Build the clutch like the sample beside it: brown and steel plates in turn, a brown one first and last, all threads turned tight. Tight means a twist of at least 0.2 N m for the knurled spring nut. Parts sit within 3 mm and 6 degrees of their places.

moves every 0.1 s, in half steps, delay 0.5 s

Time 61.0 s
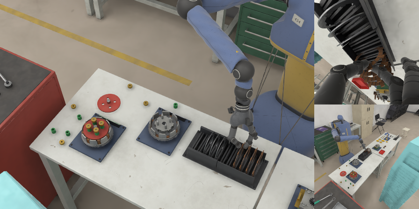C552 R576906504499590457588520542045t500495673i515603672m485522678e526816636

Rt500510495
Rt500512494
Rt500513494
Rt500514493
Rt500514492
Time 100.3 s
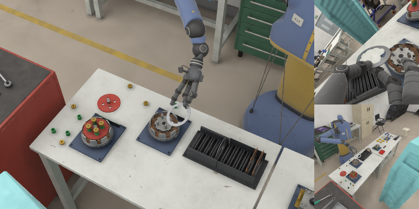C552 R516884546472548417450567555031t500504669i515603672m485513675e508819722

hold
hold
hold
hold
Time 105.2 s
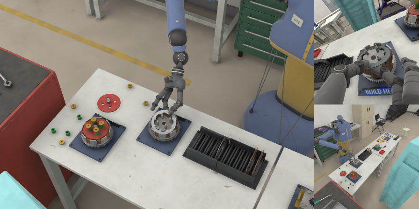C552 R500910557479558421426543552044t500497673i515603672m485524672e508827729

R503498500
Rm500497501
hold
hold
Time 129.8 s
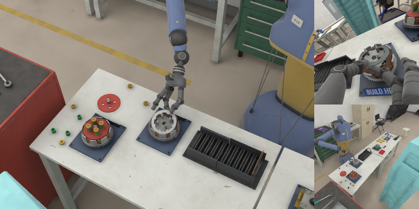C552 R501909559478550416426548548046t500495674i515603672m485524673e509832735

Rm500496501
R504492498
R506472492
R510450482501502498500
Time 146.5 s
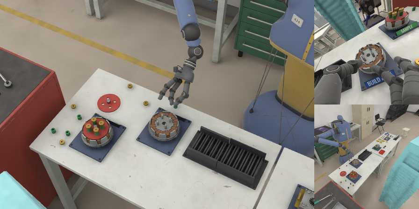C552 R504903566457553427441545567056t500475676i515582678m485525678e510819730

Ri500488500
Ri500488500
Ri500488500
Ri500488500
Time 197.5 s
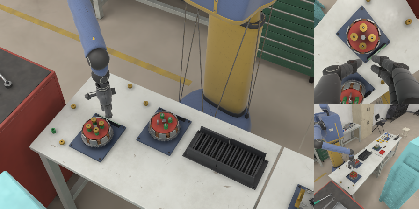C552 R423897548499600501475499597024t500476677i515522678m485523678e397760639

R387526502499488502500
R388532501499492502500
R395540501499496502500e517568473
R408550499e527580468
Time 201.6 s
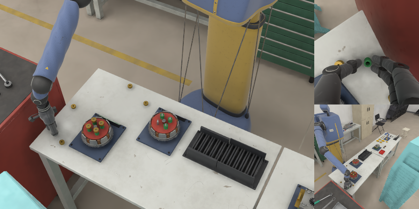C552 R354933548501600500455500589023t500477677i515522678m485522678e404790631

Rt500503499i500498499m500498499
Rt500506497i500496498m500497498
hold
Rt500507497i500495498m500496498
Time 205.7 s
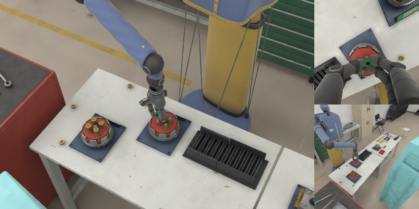C552 R485902544501600500455500589009t500483676i515516678m485514678e415772614

R506506499501498506500
R507514498502494510500
R507518498
R504520498502498504500
R502524501
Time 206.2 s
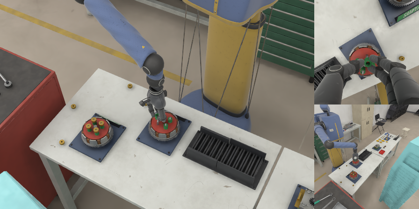C552 R485902544501600500455500589009t500483676i515516678m485514678e415772614

R502526501
R502528501
R502526501
R503514500
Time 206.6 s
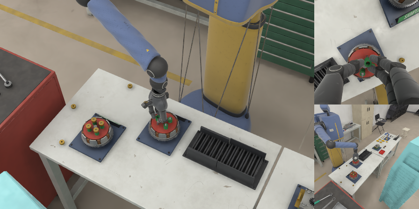C552 R486906544497600501453497588009t500483676i515516678m485514678e418773610

R503502500
hold
hold
Rt500503499i500496499m500497499
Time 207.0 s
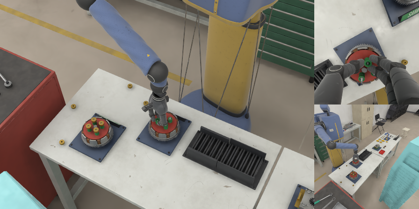C552 R486912544496600502453496588009t500483676i515516678m485514678e420777609

Rt500499500i500499500m500499500
Rt500498500i500501500m500502500
Rt500498500i500503500m500503500
Rt500497500i500504500m500504500
Rt500495500i500506500m500508500
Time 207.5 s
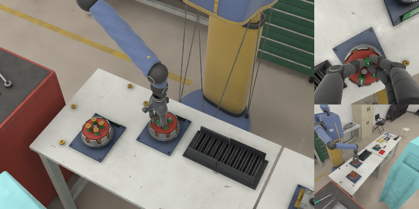C552 R486914544496600502453496588009t500483676i515516678m485514678e420778609

Rt500496500i500504500m500506500
hold
hold
hold
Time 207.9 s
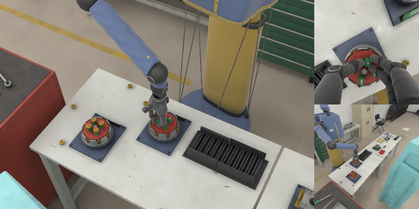C552 R486914544496600502453496588014t500480677i515519678m485516678e420778609

R503486500
R503466500
R504450501e493464502
R504450501
R504462501
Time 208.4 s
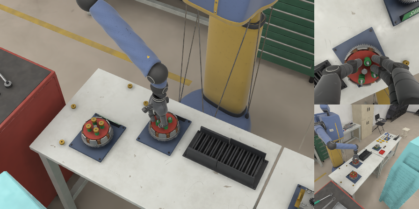C552 R486913544496600502453496588024t500476677i515523679m485522678e420778609

R503480500
hold
hold
hold
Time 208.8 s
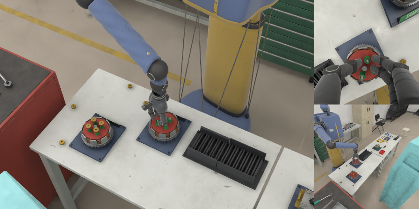C552 R486908544496600501453497588024t500476677i515523679m485522678e419774609

Rt500496501i500503501m500504501
Rt500481506i500519505m500520505
Rt500460506i500540505m500541505
Rt500445501i500557500m500557500
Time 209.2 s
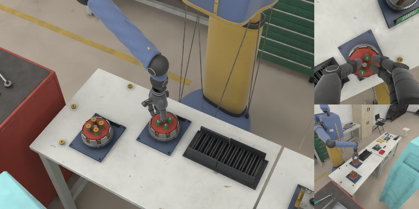C552 R486903544496600502453497588024t500476677i515523679m485522678e419770610

Rt500451495i500544496m500544496
Rt500472494i500529494m500529494
Rt500488495i500513496
hold
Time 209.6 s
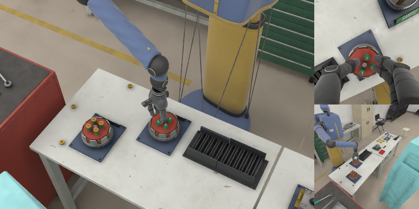C552 R486903544496600502453496588047t500464681i515534682m485534682e419770610

Ri500502499
R502492504t500507499i500492499m500492499
R501486508t500512500i500488500m500488500
R497484516t500512500i500490499m500490499
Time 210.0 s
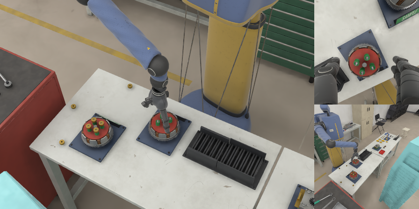C552 R486903544496600502453496588152t500411678i515587680m485587680e419770610

R494488523t500510500i500490499m500490499
R490496534t500507500i500489500m500489500
R487504541t500506500i500488500m500488500
R487510547501500498500t500506500i500488500m500488500
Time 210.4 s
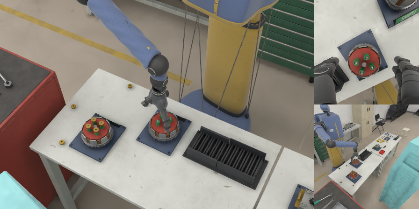C552 R486902545496600502453496588149t500413677i515584679m485584679e419770610

R485516553500502497500t500506500i500489500m500489500
R482520556t500507500i500488500m500488500
R482522556t500508500i500488500m500488500
R484524554500502497500t500509499i500488499m500488499
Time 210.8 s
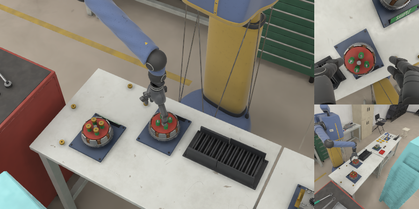C552 R483901551496600502453497588122t500426677i515570678m485570678e415769613

R484526554t500509499i500488493m500488493
R482528556t500509500i500488488m500488488e470516545
R485528553498502499500t500509500i500487484m500487484e474516544
R485530550t500510498i500489489m500489489
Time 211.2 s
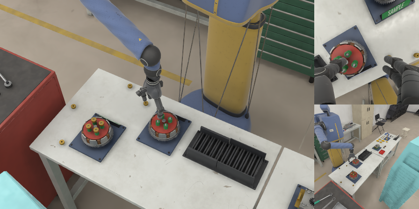C552 R479905562497600501453498588100t500434677i515556678m485556678e408771622

R485534553t500512491i500497494m500497494
R486534545500500497500t500512486i500498498m500498498
R487532541t500513485i500498499m500498499
R492530535t500510491i500499500m500499500
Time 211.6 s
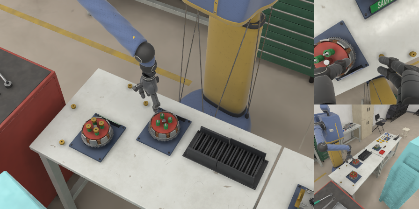C552 R475911574498600501454499589072t500445676i515539669m485539669e402775631

R494528526t500501503i500498500m500498500
R497524516t500494505
R500520510t500500498
R501514506t500504495
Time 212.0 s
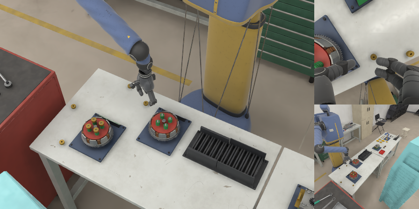C552 R471919584500600500455500589049t500461665i515532660m485532660e397780640

hold
Rt500503498
hold
hold
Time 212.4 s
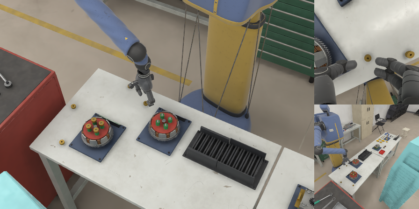C552 R469925589500600500455500589045t500463664i515530660m485530660e395784645

R503516500500502500500t500501500
R504534498
R503542500e508528496
R504540501499500502500e507522495
R503534500e506524499
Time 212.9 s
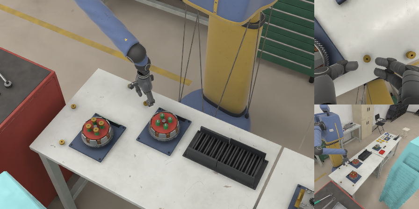C552 R469927589500600500455500589039t500468658i515530660m485530660e395786646

R503526500
R502514501
hold
R503498500
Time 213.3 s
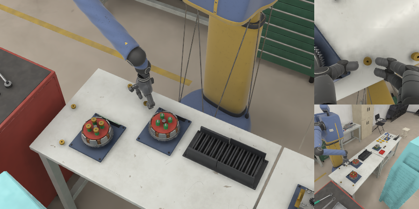C552 R469933589500600500456500590038t500469658i515530660m485530660e396790645

hold
Rt500504500i500496500m500496500
Rt500505500i500495500m500495500
hold
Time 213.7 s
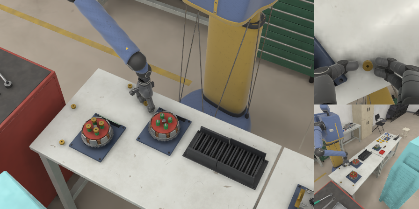C552 R469939589500600500456500590038t500469658i515530660m485530660e397794645

Rt500503500i500495500m500495500
Rt500502500i500495500m500495500
Rt500502500i500495500m500495500
Rt500503500i500495500m500495500
Rt500504500i500495500m500495500
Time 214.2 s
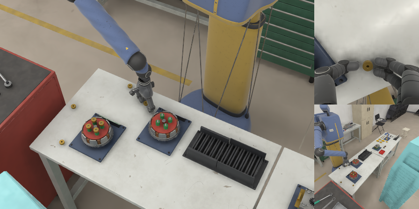C552 R469939589500600500456500590032t500472659i515527660m485527660e397794645

Rt500504500i500495500m500495500
Rt500501500i500495500m500495500
Rt500501499i500499499m500499499
Rt500503497i500498498m500498498
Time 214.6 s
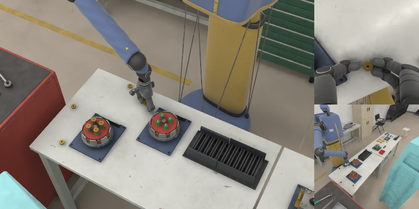C552 R469939589500600500456500590024t500475659i515521660m485521660e397794645

Rt500507496i500496497m500497497
Rm500496498
R503494500t500507498i500494498m500494498
R503482500
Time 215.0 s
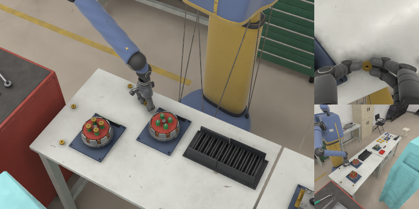C552 R469939589500600500456500590016t500478659i515517660m485517660e397794645

R503468500
R506450492
R511436481
R516420456
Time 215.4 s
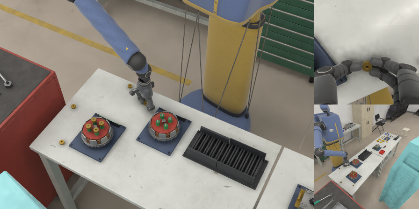C552 R469939589500600500456500590015t500479657i515516659m485516659e397794645

R525412435e518442450
R532410415
R535418404
R537428396
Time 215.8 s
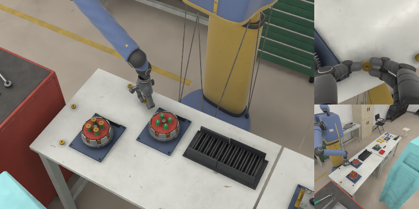C552 R470933589500600499456500590014t500479658i515516660m485516660e396790645

R538440394
R537462399
R532488412
R524514440e541514454
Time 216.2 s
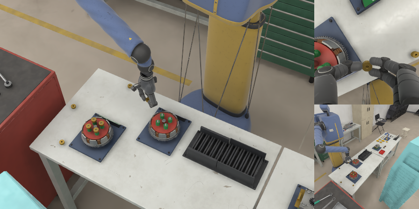C552 R474915576500600499456501590014t500479658i515516660m485516660e400779635

R514530467e525516474
R506522489e512518489
R503506500
hold
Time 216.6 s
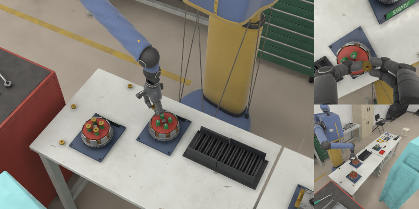C552 R482903553500600500456500590014t500479658i515516660m485516660e410772620

hold
R504508501
R504516501500500503500
R504518501
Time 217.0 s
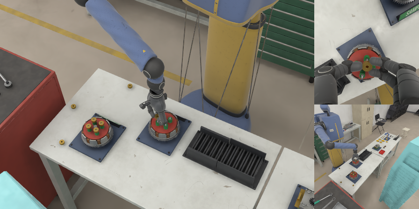C552 R485908544500600501456499590014t500479658i515516660m485516660e416775613

R504514501
R503514503
R502510501
R503504500
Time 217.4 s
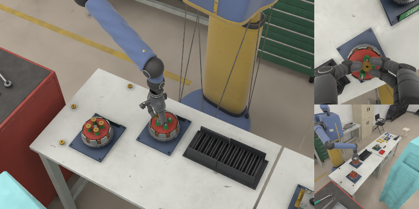C552 R485908544500600500456500590014t500479658i515516660m485516660e416775613

hold
hold
hold
Rt500503499i500497499m500497499
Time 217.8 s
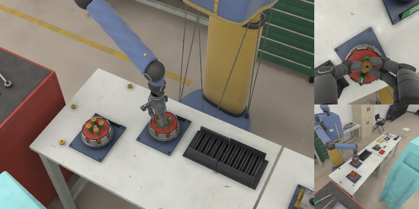C552 R485912545499600500456499590014t500479658i515516660m485516660e417778612

R502498501t500499500i500499500m500499500
Rt500498500i500501500m500501500
Rt500498500i500503500m500503500
Rt500497500i500504500m500504500
Rt500497500i500504500m500504500
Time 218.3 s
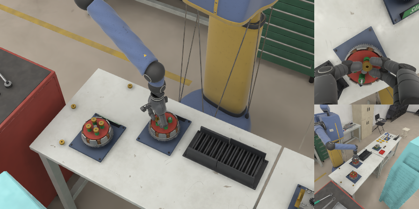C552 R485913544499600500456500590014t500479658i515516660m485516660e417779612

Ri500504500m500504500
Rt500500499i500503500m500503500
Rt500501500
hold
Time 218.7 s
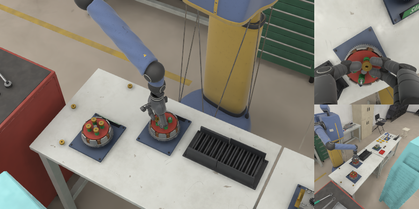C552 R485913545499600500456500590018t500477659i515517660m485517660e417779612

R503486500i500501500m500501500
R503468503
R494460516
R482468540
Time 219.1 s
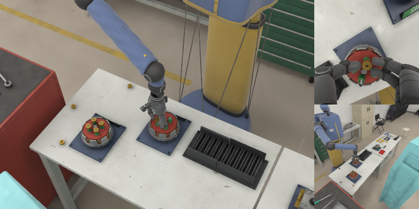C552 R485913545499600500456500590026t500474658i515522660m485522660e417779612

R471484567500504500500
R458496588500510500500
R453504601501516498500e442502579
R452512605501520498500e440502588
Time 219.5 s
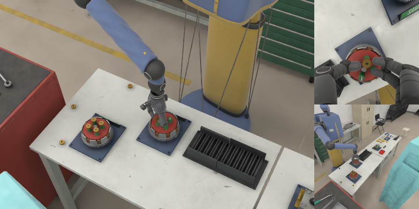C552 R485909545499600500456500590026t500475659i515523660m485523660e417777613

R453516604500522500500e445512592
R450520607502522501500e445520600
R450520607503522500500e449516603
R453524604501522498500e454516605
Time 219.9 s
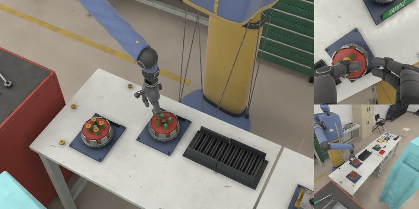C552 R478906558499600499459500591026t500475659i515523660m485523660e407774624

R453528604501522498500e456516612
R453530604500522500500
R455534598502518501500
R459538590502510501500
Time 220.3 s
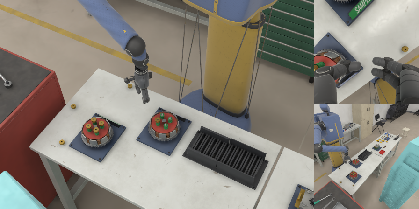C552 R465911584499600499476500597026t500475659i515523660m485523660e395776644

R467536571500504500500
R480536549
R490526525
R498510509
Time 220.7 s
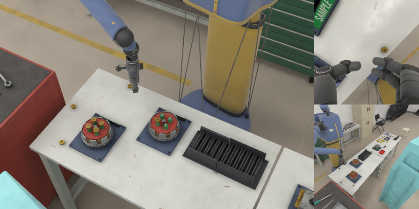C552 R454918606500600499492501600026t500475659i515523660m485523660e385779667

hold
hold
hold
R501516498t500494500i500506500m500506500e501504496
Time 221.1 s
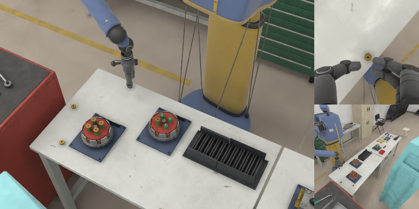C552 R448926620500600500495500600026t500475659i515523660m485523660e382784685

R501534496500502500500e505518491
R501542496
R501538498
R500532500500500500500
